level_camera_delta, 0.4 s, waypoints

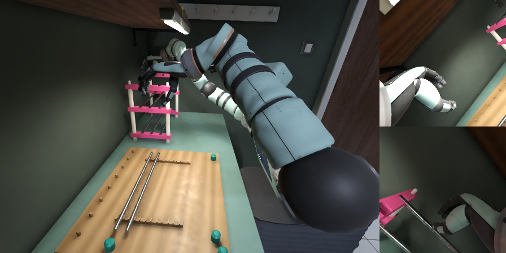R -220 150 974, -38 93 1, -92 -38 5, 22, tips 12 22 105, 17 56 106, 3 56 106. L -85 126 443, -41 90 10, 88 43 -22, 40, tips 13 -11 105, 17 -64 105, 4 -65 106. Base. Camera 512, 2 42 91, 100 -4 0

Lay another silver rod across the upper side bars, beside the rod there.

R519514355500501492499t500501500i500500500m500499500 L500500500500500500501t500500500i500499501m500500500 B500500500
